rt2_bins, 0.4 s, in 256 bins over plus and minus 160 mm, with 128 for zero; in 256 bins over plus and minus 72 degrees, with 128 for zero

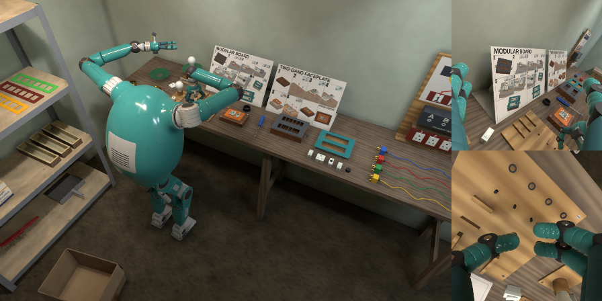R 414 -7 901, 10 3 -100, -72 69 -5, 14, tips 0 -16 130, 12 14 130, -12 15 130. L 533 213 1163, 64 -76 -7, -70 -62 35, 126, tips 0 75 145, 12 -74 147, -12 -74 147. Base. Camera -862 -991 2171, 58 35 -73, 51 -86 0

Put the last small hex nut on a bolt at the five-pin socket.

0 124 160 96 126 135 128 228 128 128 128 128 128 128 128 128 128 128 128 128 128 128 128 0 128 128 128 128 128 128 128 128 128 128 128 128
